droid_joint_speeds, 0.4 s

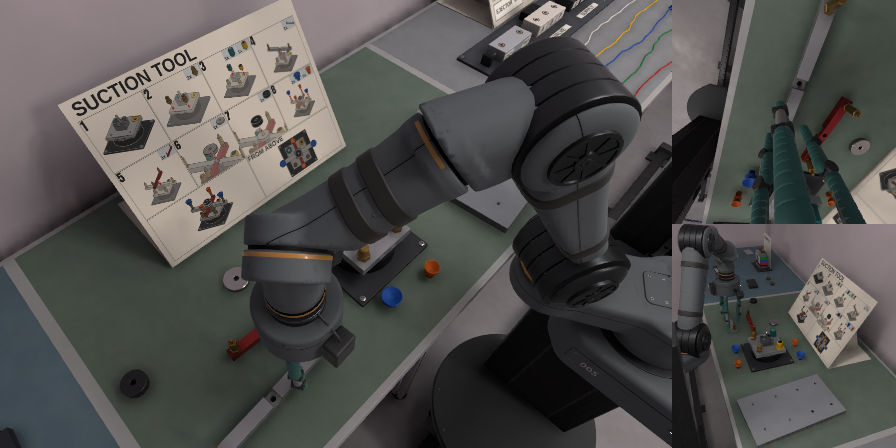R joints 61 -31 21 105 -17 64 -112, 431 -313 44, -1 0 -100, 90 -44 -1, 52. Torso joints 674. Camera 550 -136 675, -41 -41 -82, -71 70 0

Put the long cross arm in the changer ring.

[0.01, -0.01, 0.09, 0.10, 0.07, -0.23, 0.08, 0.63, 0.000]
